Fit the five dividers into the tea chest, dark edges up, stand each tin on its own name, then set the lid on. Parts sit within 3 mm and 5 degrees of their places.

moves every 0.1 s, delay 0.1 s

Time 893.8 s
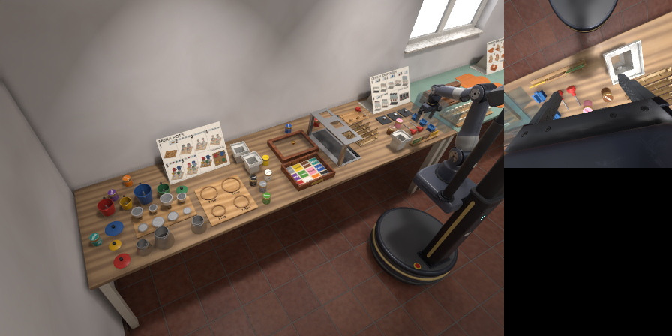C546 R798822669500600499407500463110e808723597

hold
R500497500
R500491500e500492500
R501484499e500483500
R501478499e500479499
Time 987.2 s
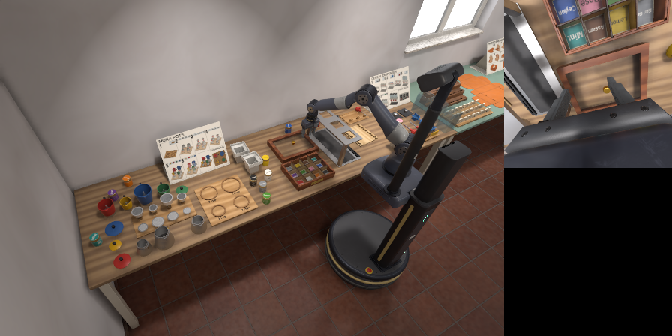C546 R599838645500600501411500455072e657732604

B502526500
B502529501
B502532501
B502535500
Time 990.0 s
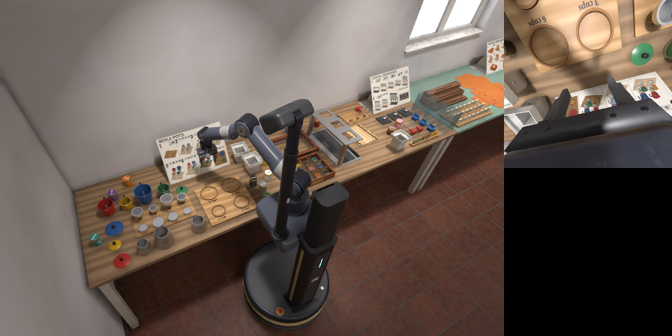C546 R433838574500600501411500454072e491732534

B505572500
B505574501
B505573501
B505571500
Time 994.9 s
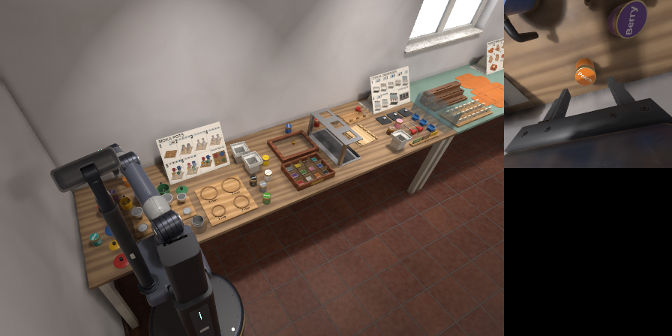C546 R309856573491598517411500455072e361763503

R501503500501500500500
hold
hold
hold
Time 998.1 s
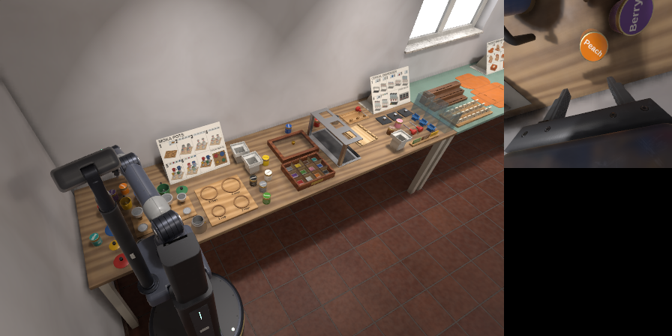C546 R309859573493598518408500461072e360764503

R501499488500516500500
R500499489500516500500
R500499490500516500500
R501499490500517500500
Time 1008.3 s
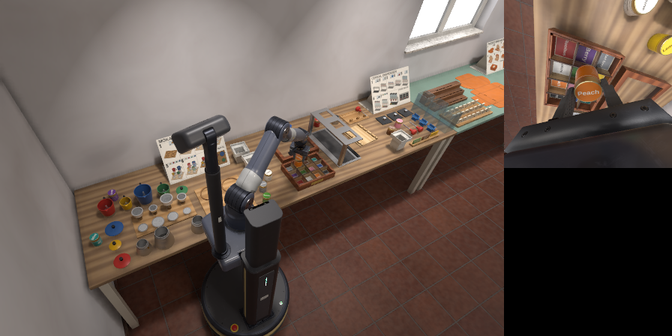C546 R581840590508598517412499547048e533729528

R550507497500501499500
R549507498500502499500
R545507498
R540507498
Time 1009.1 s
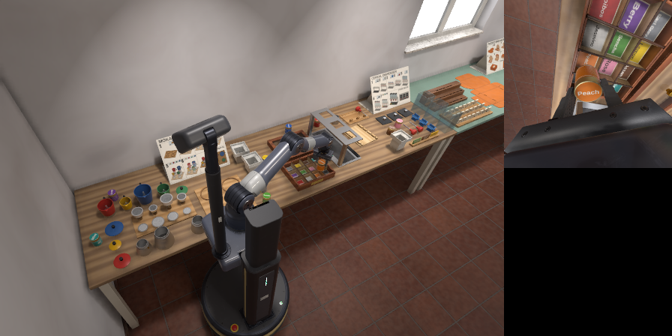C546 R615847589510598517413500549048e552752528

R500505500
R499503500
hold
hold
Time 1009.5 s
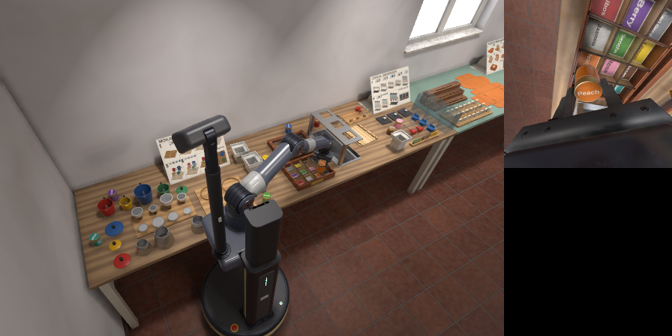C546 R615849589510598517413500549048e553754528

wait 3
R497500500
R494502501501500501500
R495508501
R498515500
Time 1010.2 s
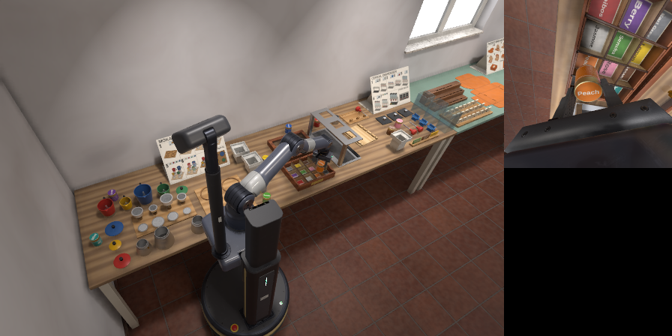C546 R614851589509598518413499549048e553754528

R499523500
R499527499
R499526499
R499522500
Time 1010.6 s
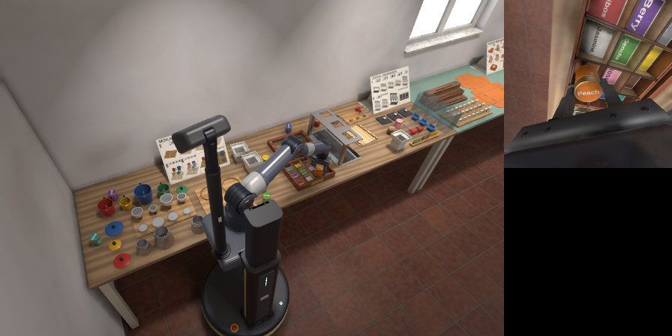C546 R614862589509598518413499549048e555761530

R499516499
R499510499
R500504499
hold
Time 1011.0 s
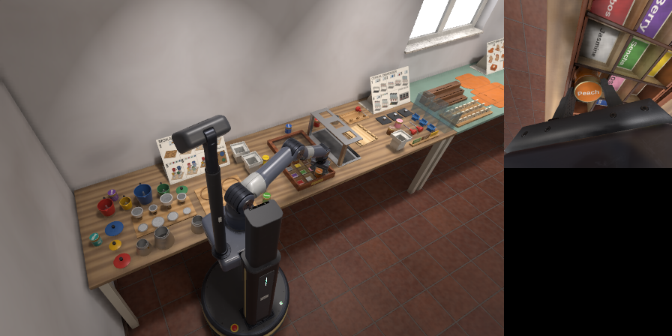C546 R614868589509598518413499549048e555764531

hold
R499499500
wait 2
R498499499
hold
R498499500
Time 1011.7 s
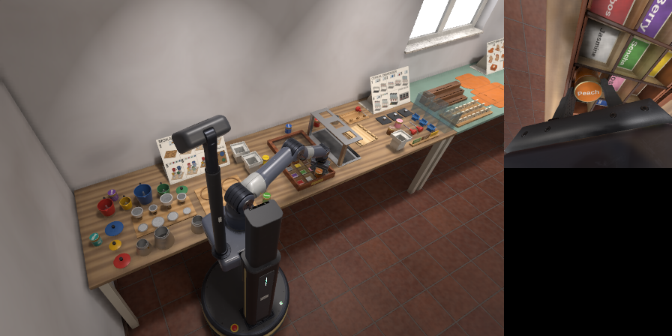C546 R613868589509598518413499549048e555764531

hold
hold
hold
R499499499500499500523
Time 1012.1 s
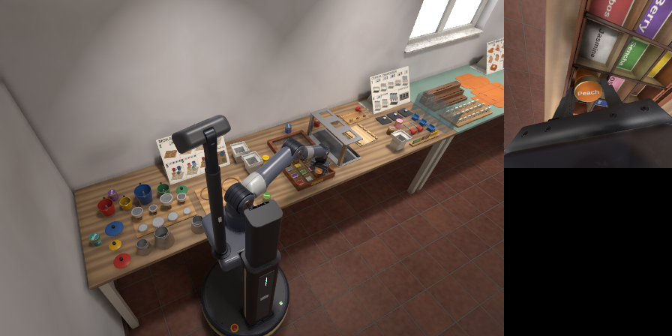C546 R613868589509598518413499549048e555764531

hold
hold
hold
hold
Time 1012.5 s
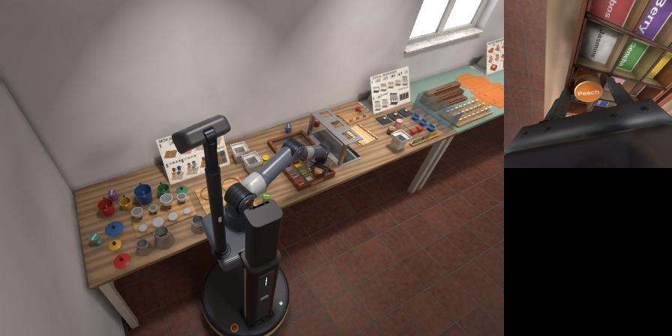C546 R613868589509598518412499548071e555764531

hold
R500497500
R500492500
R498482499
R497470499
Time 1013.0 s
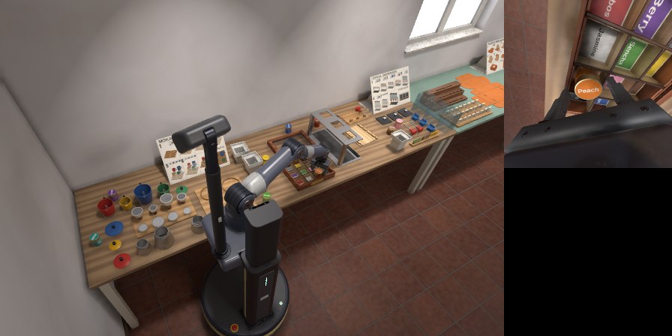C546 R613865589509598518412499548071e555764531

R489463499
R475463500499501500500
R461468500
R452477499499500501500
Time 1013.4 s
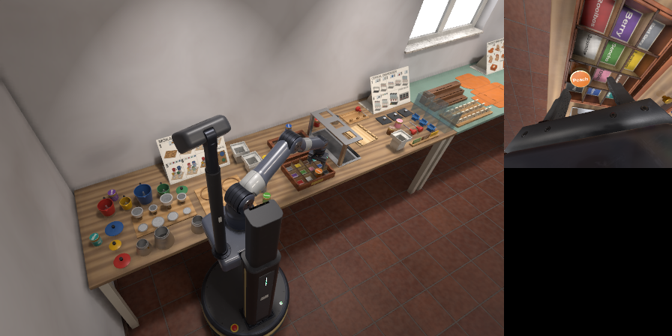C546 R606850589509598517413500549071e550750529

R446485499499500501500
R444491500498501501500
R444494500
R444495499499500501500
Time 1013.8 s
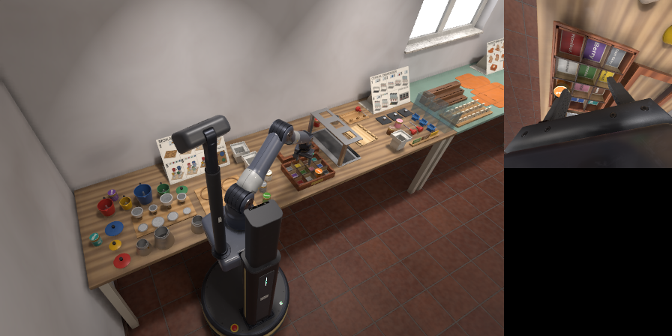C546 R582844590508598515413500549071e538735529

R444495499499500502500
R444495499498501502500
R444495499
R444495499499500501500
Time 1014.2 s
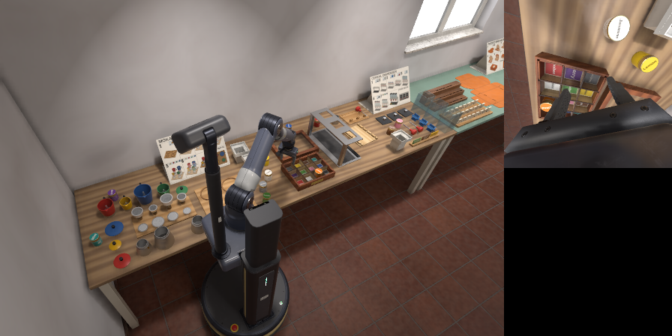C546 R558842590507599513414500550071e525726530

R445495499499500501500
R445496500499500501500
R444496499498501502500
R444496499
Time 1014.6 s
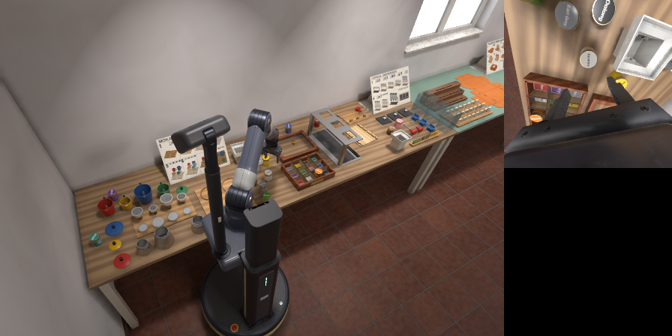C546 R530840590506599511414500551071e509719530

R446497499499500501500
R445500499499500501500
R451505499
R459511499499500501500
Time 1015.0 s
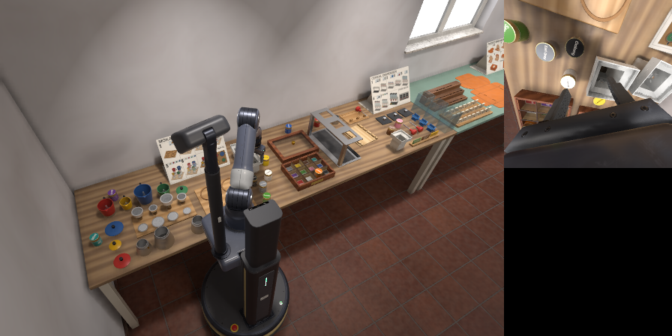C546 R509840590505599510414500551071e500717530

R472514500
R485514500500500501500
R495510500
hold
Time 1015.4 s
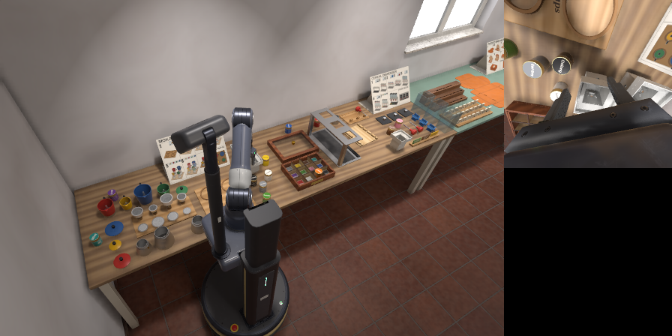C546 R499846590505600509414500552071e493720534

hold
hold
B500502500
B500509500
B500519500
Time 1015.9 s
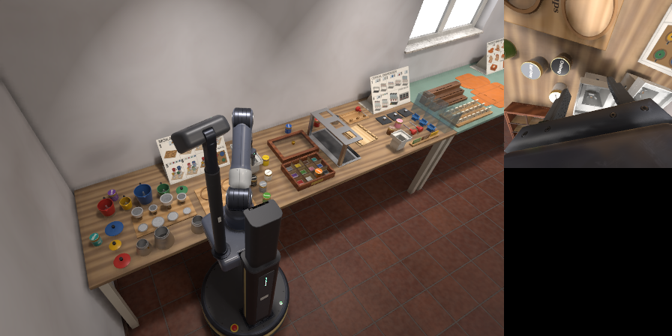C546 R498847590504600509414499551071e492720534

B500529500
B500538499
B500547499
B500552500
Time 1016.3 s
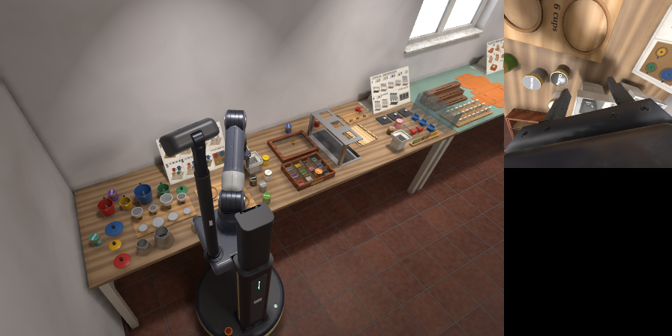C546 R486847583504600509414499552071e477720527

B500558500
B500563499
B500566499
B500568499
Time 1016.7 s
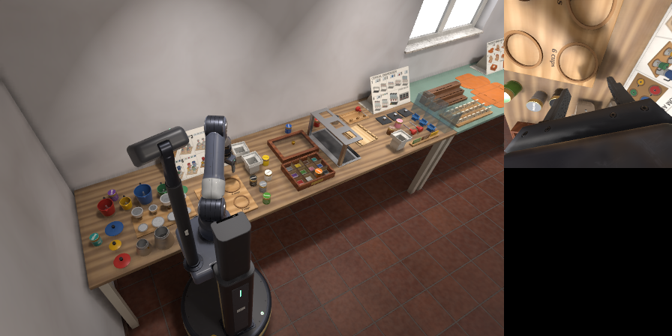C546 R462847572504600509414499552071e453720514

B500567499
B500565500
B500561500
B500558499
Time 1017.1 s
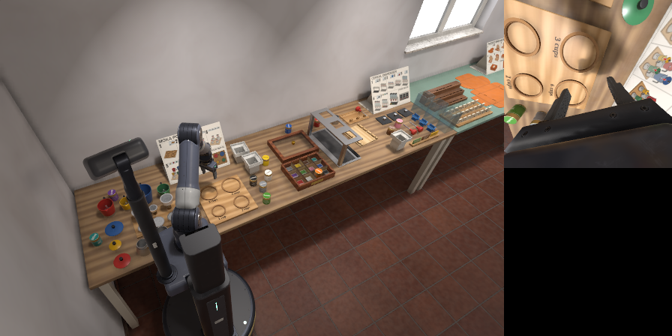C546 R439847560505600509414499552071e434720505

B500553499
B500544500
B500536500
B500526500
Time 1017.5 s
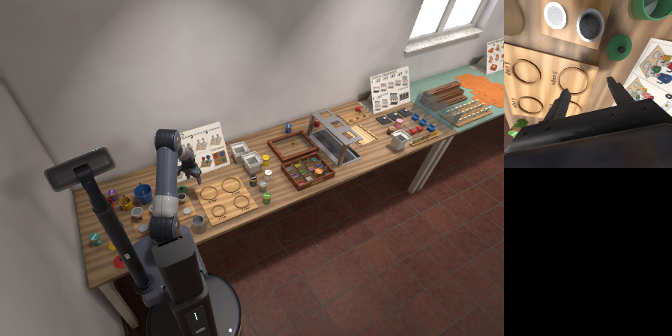C546 R417847549505599509415499552071e410720493

B500517500
B500508500
hold
hold
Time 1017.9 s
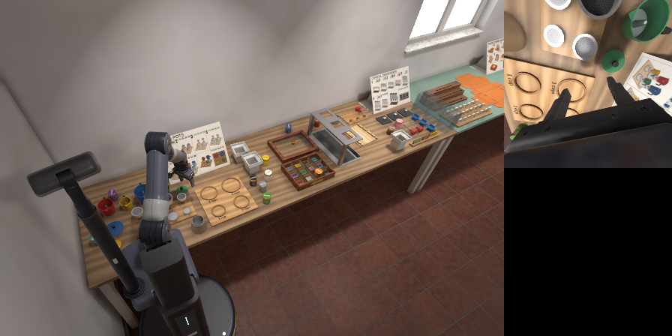C546 R411847546505599509415499552071e406720491

hold
hold
R499499499
R492500499
R483500499
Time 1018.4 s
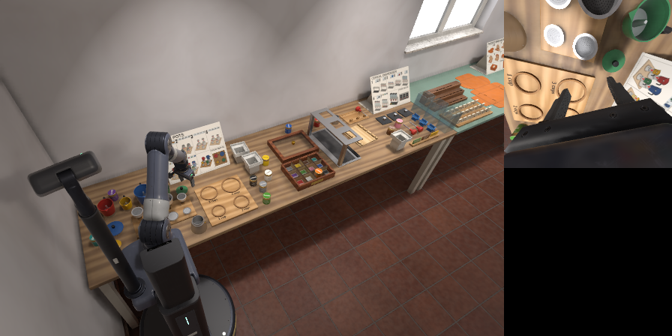C546 R411847546505600509415499552071e406720491

R469500499
R457500499
R450500499499500501500
R447500498
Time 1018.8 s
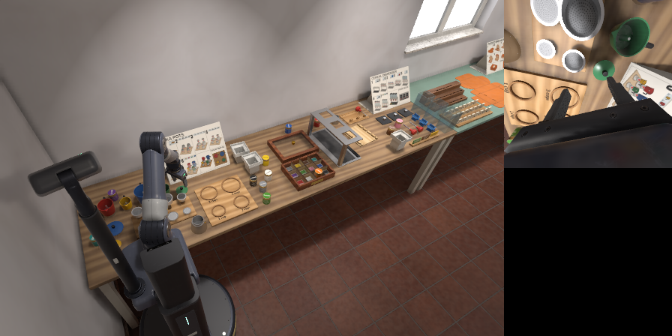C546 R396847546505600508415500552071e395721491

R445500498498501501500
R445500498
R445500499499500502500
R446500498499500502500
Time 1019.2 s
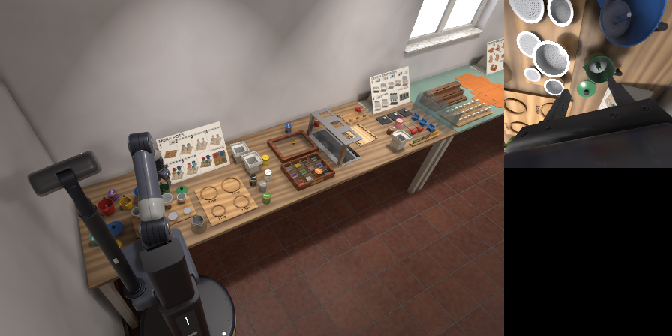C546 R372847546504600506415500553071e382723491

R445500498
R445500498498501501500
R446500498
R445500499499500502500
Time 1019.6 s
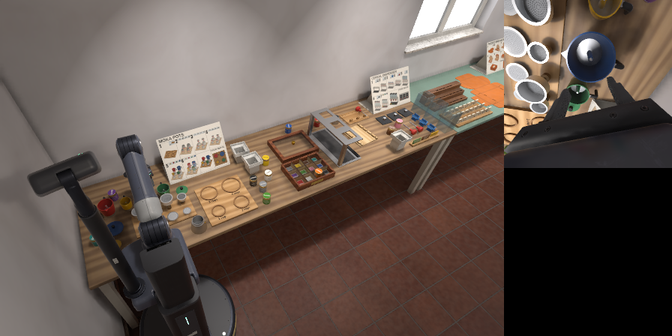C546 R350847546503600504415500553071e373727491

R445500498499500502500
R447500498
R446500499499500501500
R446502499498501502500
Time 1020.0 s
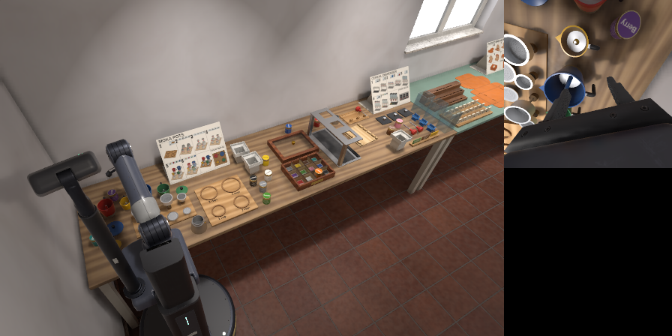C546 R326848546502600503416500554071e361734490

R448505498
R451509498499500501500
R460516499
R472521500500500501500
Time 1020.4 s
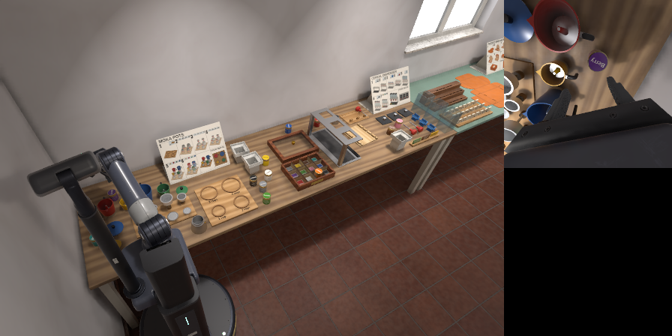C546 R300851545501600500416501554071e346751491

R487519499
R497514499
R500508500
R501502500
